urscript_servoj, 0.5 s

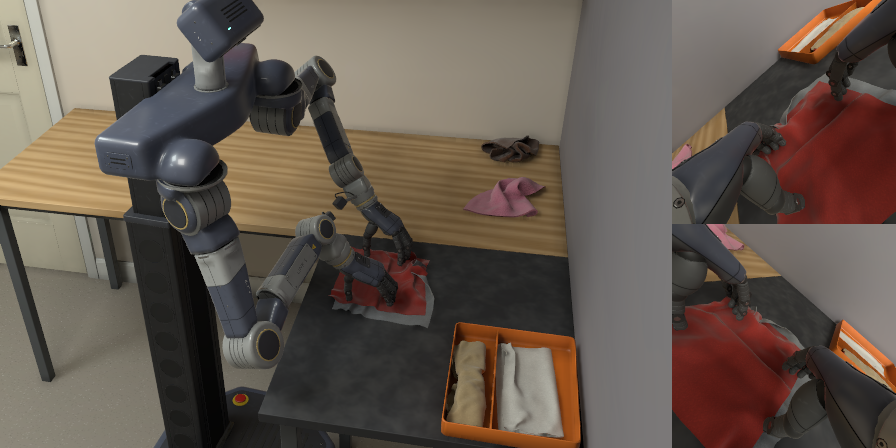R joints 20 27 -93 107 -4 -82 63, 340 78 30, -1 9 -100, 95 31 2, 75, tips 15 3 124, 20 93 126, 4 93 125, -13 94 122, -28 96 107. L joints 88 81 -138 125 8 -35 76, 338 244 30, 0 -9 -100, -99 13 -2, 76, tips 15 -3 124, 21 -92 126, 4 -94 125, -13 -94 121, -28 -95 107. Torso joints 569. Base. Camera 689 -1295 1129, -25 81 -54, 96 29 -1
servoj([0.3479, 0.4632, -1.6233, 1.8757, -0.0715, -1.4302, 1.0943]) # right
rq_move(56) # right
set_thumb([0.015, 0.003, 0.124]) # right
set_index([0.020, 0.093, 0.126]) # right
set_middle([0.004, 0.093, 0.125]) # right
set_ring([-0.013, 0.094, 0.122]) # right
set_little([-0.028, 0.096, 0.107]) # right
servoj([1.5444, 1.4070, -2.4108, 2.1810, 0.1438, -0.6122, 1.3181]) # left
rq_move(54) # left
set_thumb([0.015, -0.003, 0.124]) # left
set_index([0.021, -0.092, 0.126]) # left
set_middle([0.004, -0.094, 0.125]) # left
set_ring([-0.013, -0.094, 0.121]) # left
set_little([-0.028, -0.095, 0.107]) # left
set_torso([0.569])
set_base([0.000, 0.000, 0.0000])

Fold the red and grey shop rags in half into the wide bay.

servoj([0.3016, 0.5062, -1.5621, 1.8530, -0.0184, -1.4308, 1.0520]) # right
rq_move(127) # right
set_thumb([0.015, 0.016, 0.124]) # right
set_index([0.021, 0.080, 0.125]) # right
set_middle([0.004, 0.078, 0.125]) # right
set_ring([-0.013, 0.078, 0.122]) # right
set_little([-0.028, 0.084, 0.109]) # right
servoj([1.4807, 1.4463, -2.3858, 2.1693, 0.1886, -0.6033, 1.3107]) # left
rq_move(124) # left
set_thumb([0.015, -0.015, 0.124]) # left
set_index([0.021, -0.077, 0.126]) # left
set_middle([0.004, -0.078, 0.125]) # left
set_ring([-0.012, -0.079, 0.121]) # left
set_little([-0.028, -0.080, 0.109]) # left
set_base([0.000, 0.000, 0.0001])
